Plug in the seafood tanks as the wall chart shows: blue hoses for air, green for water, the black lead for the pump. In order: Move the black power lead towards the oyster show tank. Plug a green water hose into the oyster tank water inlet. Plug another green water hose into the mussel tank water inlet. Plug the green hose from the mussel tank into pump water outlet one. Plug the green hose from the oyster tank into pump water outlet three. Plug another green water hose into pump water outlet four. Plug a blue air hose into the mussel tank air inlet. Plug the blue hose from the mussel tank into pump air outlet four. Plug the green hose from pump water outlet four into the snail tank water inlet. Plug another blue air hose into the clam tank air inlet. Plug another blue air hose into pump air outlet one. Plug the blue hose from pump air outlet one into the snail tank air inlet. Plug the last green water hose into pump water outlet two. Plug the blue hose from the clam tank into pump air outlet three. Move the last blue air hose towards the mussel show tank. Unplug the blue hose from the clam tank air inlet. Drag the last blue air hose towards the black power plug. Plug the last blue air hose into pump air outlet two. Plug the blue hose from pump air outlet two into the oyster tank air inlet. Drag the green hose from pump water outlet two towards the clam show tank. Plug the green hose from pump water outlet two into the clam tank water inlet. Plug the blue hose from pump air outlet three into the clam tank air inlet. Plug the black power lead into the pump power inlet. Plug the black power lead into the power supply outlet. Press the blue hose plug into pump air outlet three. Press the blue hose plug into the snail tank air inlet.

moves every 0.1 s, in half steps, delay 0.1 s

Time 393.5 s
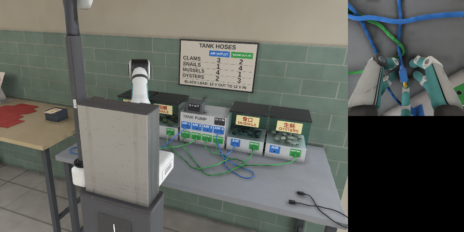C520 R453687654500600500547500588039t500470646i525492646m515521647r484521647l474492647e462561573

R489454501500504500500i505498500l490496500
R482452503502504501500t500497500l495498500
R482462503500504500500t500501500l502501500
R486476501500504500500t500503500l504502500
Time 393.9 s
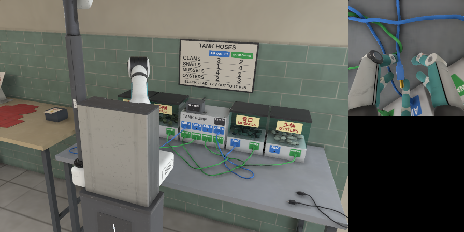C520 R451679654500600501549499587055t500460646i532490646m520527647r481527647l463488646e462558570

R493490499t500504500
Rt500504501l502501500
R501498498t500504501
hold
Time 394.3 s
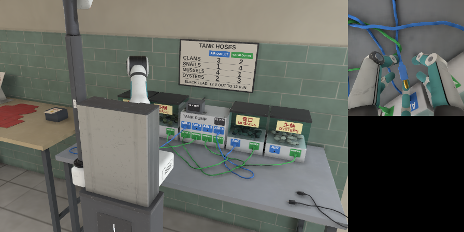C520 R449676655500600501550499587053t500463646i532490647m520527647r480527647l467489646e461557569

Rt500502500
hold
Rt500500499
hold
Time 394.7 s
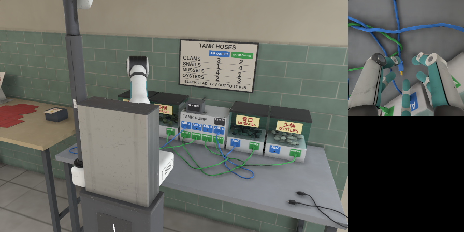C520 R449676655500600501550500587051t500467647i532490647m520527647r480527647l467490646e461557570

Rt500499500
Rt500501500i499500500m499499500r501499500l501500500
R501502490503508497500i498501499m498498499r501498499
R500506482504518493500t500507498i491503497m494492497r506492497l509503497
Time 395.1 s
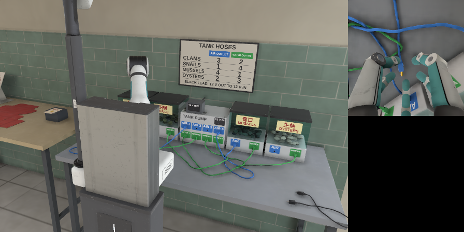C520 R449676655500600501550500587051t500466647i532489647m520527647r480527647l467490646e461557570

R499512473506528490500t500501500i499500500m499499500r500499500l502500500
R497520469510534488500r499502501l500500501
R498524475509526489500
R499522486506516492500
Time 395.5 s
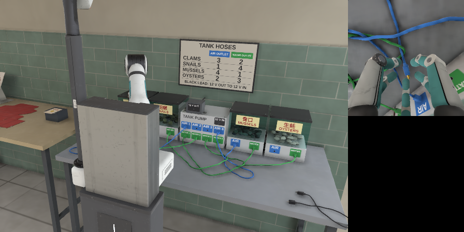C520 R449678651506600504563493577042t500470646i528491645m517523646r483523646l472491645e458555567

R502518494
R501512496501502498500
R501504498
hold
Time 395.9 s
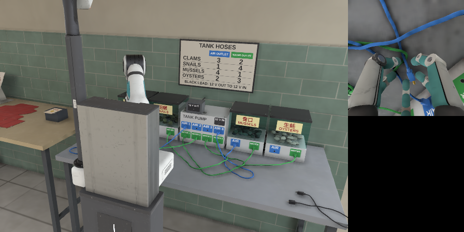C520 R449684649512599507571487570047t500468646i530490646m518525646r481526647l470490647e457556568

R501498498
hold
Rt500501500m499499500r501499500l502500500
Rt500505500i496501500m497496500r503496500l505501500
R501498498t500508500i493503500m495494500r505493500l508502500
